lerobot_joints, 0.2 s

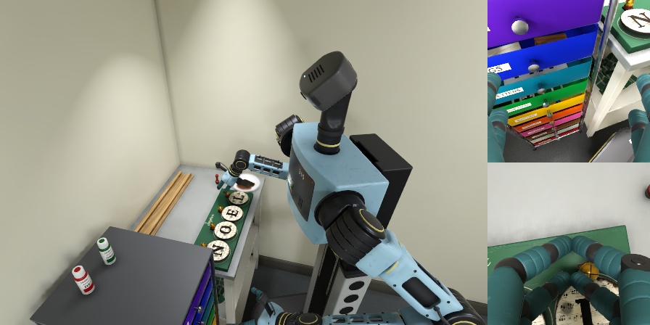R joints -34 7 28 132 14 -76 106, 315 -423 87, 39 -23 -89, -52 -86 -1, 0, tips 19 -3 130, 19 10 131, -19 9 130, -19 -5 130. L joints -59 27 8 135 75 -31 24, 295 179 113, 63 -58 -52, -68 -73 -1, 112, tips 19 66 131, 19 -66 131, -19 -66 131, -19 66 131. Torso joints 792. Base. Camera 362 591 939, -12 -81 -57, -99 14 0
{"right_j1.pos": -34.0, "right_j2.pos": 6.6, "right_j3.pos": 27.6, "right_j4.pos": 132.3, "right_j5.pos": 13.7, "right_j6.pos": -76.4, "right_j7.pos": 105.7, "right_grip.pos": 0, "right_thumb_x.pos": 18.6, "right_thumb_y.pos": -3.5, "right_thumb_z.pos": 130.4, "right_index_x.pos": 18.6, "right_index_y.pos": 9.7, "right_index_z.pos": 130.6, "right_middle_x.pos": -18.6, "right_middle_y.pos": 8.7, "right_middle_z.pos": 129.6, "right_ring_x.pos": -18.6, "right_ring_y.pos": -5.3, "right_ring_z.pos": 130.0, "left_j1.pos": -59.4, "left_j2.pos": 26.5, "left_j3.pos": 8.3, "left_j4.pos": 134.6, "left_j5.pos": 75.0, "left_j6.pos": -31.1, "left_j7.pos": 23.8, "left_grip.pos": 100, "left_thumb_x.pos": 18.6, "left_thumb_y.pos": 66.1, "left_thumb_z.pos": 131.0, "left_index_x.pos": 18.6, "left_index_y.pos": -66.1, "left_index_z.pos": 131.0, "left_middle_x.pos": -18.6, "left_middle_y.pos": -66.1, "left_middle_z.pos": 131.0, "left_ring_x.pos": -18.6, "left_ring_y.pos": 66.1, "left_ring_z.pos": 131.0, "t1.pos": 792.5, "forward.pos": 0.0, "left.pos": 0.0, "turn_left.pos": 0.0}

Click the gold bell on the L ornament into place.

{"right_j1.pos": -34.3, "right_j2.pos": 6.6, "right_j3.pos": 30.7, "right_j4.pos": 130.6, "right_j5.pos": 14.8, "right_j6.pos": -75.3, "right_j7.pos": 106.0, "right_grip.pos": 0, "right_thumb_x.pos": 18.6, "right_thumb_y.pos": -1.7, "right_thumb_z.pos": 129.6, "right_index_x.pos": 18.6, "right_index_y.pos": 6.6, "right_index_z.pos": 129.5, "right_middle_x.pos": -18.6, "right_middle_y.pos": 6.5, "right_middle_z.pos": 129.6, "right_ring_x.pos": -18.6, "right_ring_y.pos": -4.2, "right_ring_z.pos": 129.4, "left_j1.pos": -59.3, "left_j2.pos": 26.5, "left_j3.pos": 8.3, "left_j4.pos": 134.5, "left_j5.pos": 75.0, "left_j6.pos": -31.0, "left_j7.pos": 23.8, "left_grip.pos": 100, "left_thumb_x.pos": 18.6, "left_thumb_y.pos": 66.1, "left_thumb_z.pos": 131.0, "left_index_x.pos": 18.6, "left_index_y.pos": -66.2, "left_index_z.pos": 131.0, "left_middle_x.pos": -18.6, "left_middle_y.pos": -66.2, "left_middle_z.pos": 131.0, "left_ring_x.pos": -18.6, "left_ring_y.pos": 66.2, "left_ring_z.pos": 131.0, "t1.pos": 792.8, "forward.pos": 0.1, "left.pos": 0.1, "turn_left.pos": 0.0}
